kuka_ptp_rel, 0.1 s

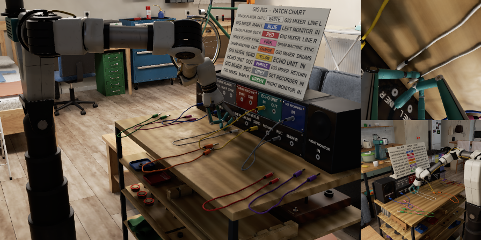R joints 90 28 -119 92 66 -53 -39, 695 -102 -13, 33 2 -94, -41 90 -13, 28, tips 0 -10 174, -38 -22 123, -5 5 172. Torso joints 411. Base. Camera -212 -1421 569, 45 84 -31, 88 -48 -2

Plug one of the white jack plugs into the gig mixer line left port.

GRIP(23.7)
